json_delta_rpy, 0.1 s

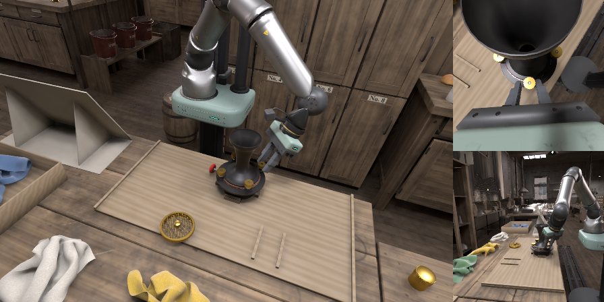R 401 385 92, 27 -37 -89, -79 -61 0, 30. Camera 1011 462 610, -74 -24 -62, -36 93 6

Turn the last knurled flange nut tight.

{"arm": {"position": {"x": -0.3, "y": -4.8, "z": -0.1}}}
